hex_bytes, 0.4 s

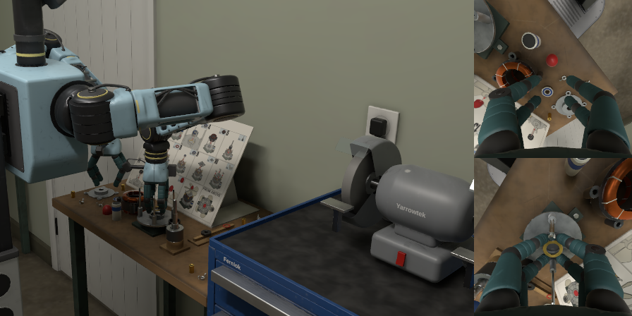R -197 646 1471, 0 100 0, 3 0 100, 10, tips 19 -13 131, 19 13 131, -19 13 131, -19 -14 131. L -351 614 1579, 0 100 0, -100 0 3, 38, tips 19 27 131, 19 -27 131, -19 -27 131, -19 27 131. Base. Camera 705, 1 32 95, 100 -3 0

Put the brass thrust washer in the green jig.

8057FE81F800800800EC3800800800800800800800800800800800800800800800800800800A95800800800800800800800800800800800800800800800
